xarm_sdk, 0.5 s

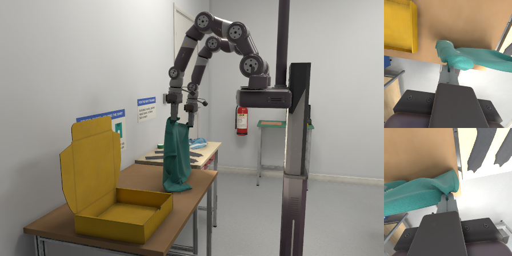R 461 -157 311, 7 0 -100, 0 -100 0, 5. L 455 154 387, 7 -1 -100, 0 -100 1, 4. Base. Camera -64 1541 580, 29 -94 -16, -96 -29 0
right.set_servo_cartesian([460.9, -157.3, 310.6, -180.0, -3.8, -0.1])
right.set_gripper_position(46)
left.set_servo_cartesian([454.5, 153.9, 387.4, 179.7, -4.2, 0.0])
left.set_gripper_position(32)
base.move(0.0, 0.0, 0.0)

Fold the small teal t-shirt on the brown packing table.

right.set_servo_cartesian([495.5, -157.6, 275.9, -180.0, -4.9, 0.0])
right.set_gripper_position(62)
left.set_servo_cartesian([488.9, 153.4, 353.7, 180.0, -5.1, -0.1])
left.set_gripper_position(0)
base.move(0.0, -0.1, 0.0)
